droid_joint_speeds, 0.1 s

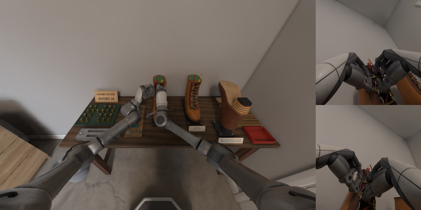R joints 37 15 -48 76 -88 -54 117, 749 -3 202, 98 6 -17, 17 -5 98, 4, tips 17 36 122, 19 65 123, 7 46 77, -11 43 70. L joints 35 25 -41 83 34 26 28, 754 23 198, 53 -84 -12, -32 -6 -94, 0, tips 18 -43 122, 20 -57 123, 7 -47 72, -11 -45 63. Torso joints 665. Base. Head 0 42. Camera 140 1 610, 74 0 -67, 0 -100 0

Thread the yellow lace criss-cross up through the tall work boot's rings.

[0.00, 0.00, 0.00, 0.00, 0.00, 0.00, 0.00, 0.95, 0.000, 0.000, 0.000, 0.000, 0.000, 0.000, 0.000, 0.002, 0.011, 0.000, 0.000, 0.000, 0.00, 0.00, 0.00, 0.00, 0.00, 0.00, 0.00, 1.00, 0.000, 0.000, 0.000, 0.000, 0.000, 0.000, 0.000, -0.010, -0.003, 0.000, 0.000, 0.000, 0.000, 0.000, 0.000, 0.00, 0.00, 0.00]
